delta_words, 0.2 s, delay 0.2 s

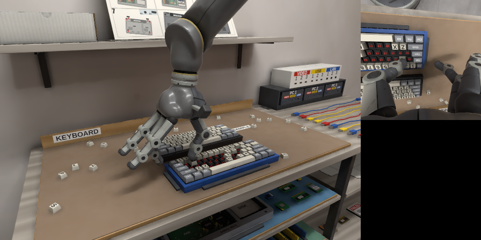R -15 280 508, -12 99 -7, -88 -14 -45, 70, tips 0 -48 174, 30 119 162, 0 46 176, -30 125 157. Base. Camera 352, -1 35 94, 100 2 0

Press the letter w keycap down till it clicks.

R down 24 tipaway 0 open 1t500499500i500503497m500500500r500500499 B500500500
